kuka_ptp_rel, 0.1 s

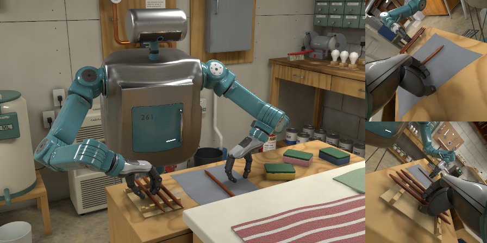R joints 57 31 -32 87 97 -89 -63, 511 -126 29, -6 29 -96, -16 94 29, 18, tips 15 30 124, 21 63 125, 4 63 125. L joints 49 45 -31 110 83 -85 -39, 472 192 15, 0 0 -100, -13 99 0, 32, tips 15 -23 124, 21 -71 125, 4 -70 125. Torso joints 186. Base. Camera 1499 -328 560, -91 29 -30, 30 95 -1

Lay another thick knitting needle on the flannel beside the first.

R: PTP_REL {A1 0.07, A2 -0.12, A3 -0.06, A4 -0.05, A5 -0.06, A6 0.03, A7 0.06}
R: GRIP(10.3)
R: SET_thumb({thumb_x 0.0, thumb_y 1.0, thumb_z 0.0})
R: SET_index({index_x 0.0, index_y -1.0, index_z 0.0})
R: SET_middle({middle_x 0.0, middle_y -1.5, middle_z -0.3})
L: GRIP(32.6)
